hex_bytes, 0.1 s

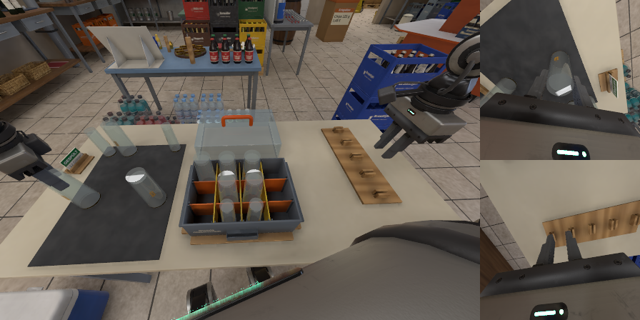R 359 288 274, 0 100 1, -4 -1 100, 22. L -456 338 218, 0 100 0, -79 0 61, 46. Base. Head -19 50. Camera 460, 0 77 64, 100 0 0

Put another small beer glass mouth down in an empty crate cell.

800800800800800800CC68008027F2800800800B02800800800800800
